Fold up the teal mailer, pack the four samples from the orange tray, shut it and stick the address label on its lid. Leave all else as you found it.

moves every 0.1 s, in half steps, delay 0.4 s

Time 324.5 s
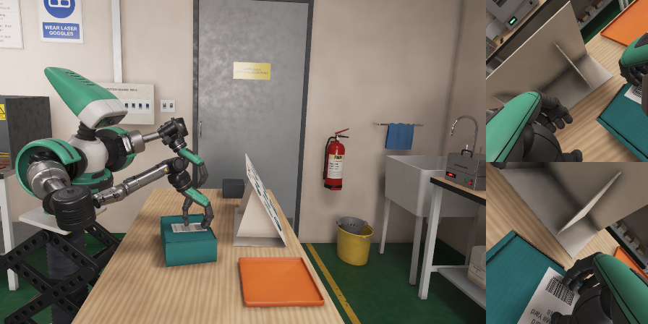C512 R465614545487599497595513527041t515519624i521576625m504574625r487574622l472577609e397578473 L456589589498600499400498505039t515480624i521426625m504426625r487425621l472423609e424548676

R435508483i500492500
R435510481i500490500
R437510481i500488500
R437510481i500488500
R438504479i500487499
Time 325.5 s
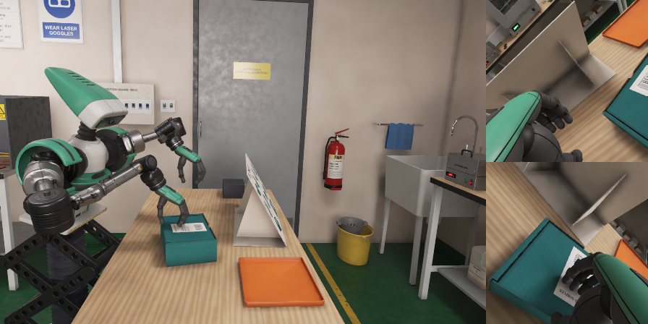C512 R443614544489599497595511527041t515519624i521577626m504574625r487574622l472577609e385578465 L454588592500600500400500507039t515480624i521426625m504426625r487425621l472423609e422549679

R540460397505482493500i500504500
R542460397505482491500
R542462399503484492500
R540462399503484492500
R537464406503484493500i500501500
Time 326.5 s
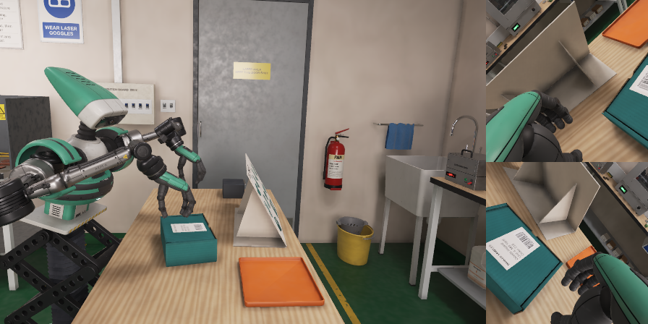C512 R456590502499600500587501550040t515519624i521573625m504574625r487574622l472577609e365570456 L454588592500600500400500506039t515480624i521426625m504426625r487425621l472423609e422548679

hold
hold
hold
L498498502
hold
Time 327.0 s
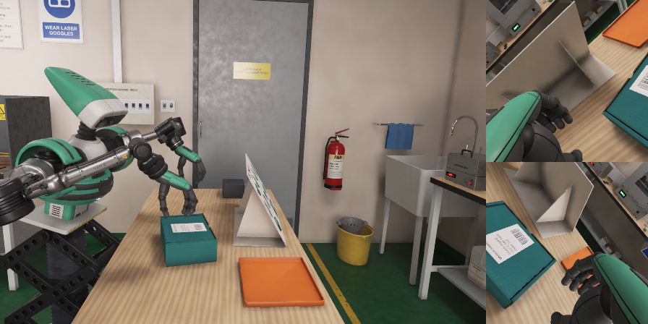C512 R457589499500600500586500552040t515519624i521574625m504574625r487574622l472577609e365570456 L454588592500600500400500506039t515480624i521426625m504426625r487425621l472423609e422548679

hold
hold
hold
hold
hold
hold
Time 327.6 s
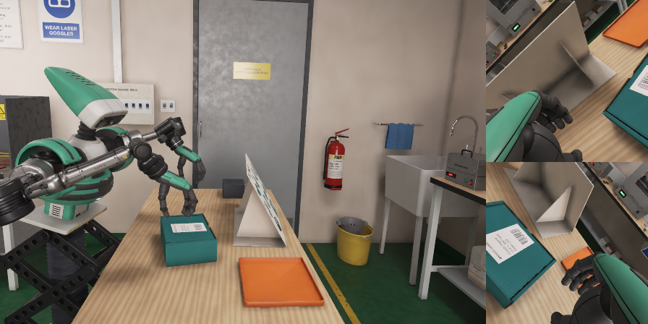C512 R457589499500600500586500552040t515519624i521574625m504574625r487574622l472577609e365570456 L454588592500600500400500506039t515480624i521426625m504426625r487425621l472423609e422548679

hold
hold
hold
hold
hold
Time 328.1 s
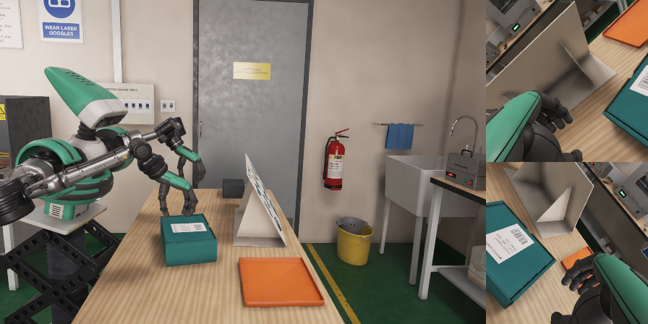C512 R457589499500600500586500552040t515519624i521574625m504574625r487574622l472577609e365570456 L454588592500600500400500506039t515480624i521426625m504426625r487425621l472423609e422548679

done
